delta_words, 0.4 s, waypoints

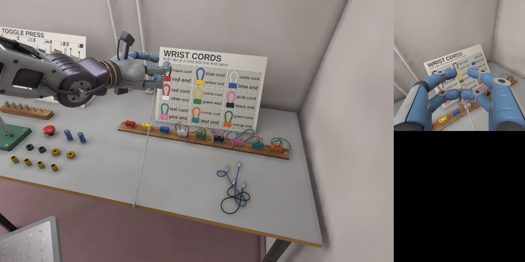R -96 287 567, 54 28 80, 80 12 -58, 18, tips 19 -11 141, 18 23 146, -18 9 130, -18 -8 130. Camera 622, 2 67 74, 100 -3 0

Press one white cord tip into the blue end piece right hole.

R right 33 down 43 away 113 tipaway 19 cw 8 tipright 14 open 1t500500500i500500500m500473479r500528477
